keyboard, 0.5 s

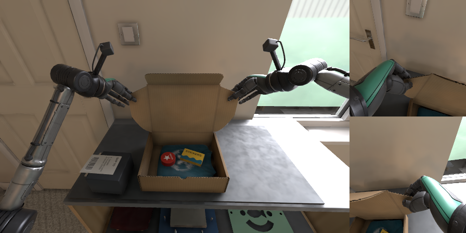R 204 240 496, -67 71 21, 31 2 95, 4, tips 14 35 125, 21 54 126, 3 53 125, -13 54 123, -28 53 110. L -155 242 492, 61 72 33, 49 -1 -87, 0, tips 14 -39 124, 20 -51 125, 4 -53 126, -13 -55 123, -28 -49 109. Base. Camera 1302, 0 55 84, 100 1 0

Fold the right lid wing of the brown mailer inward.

R> a11 s18 k1 e20 j1 x4 thumb 2 23 -9 index -1 -9 -5 middle 1 -7 -3 ring 0 -3 -1 little 0 -3 0 L> d17 s16 k3 q19 l3
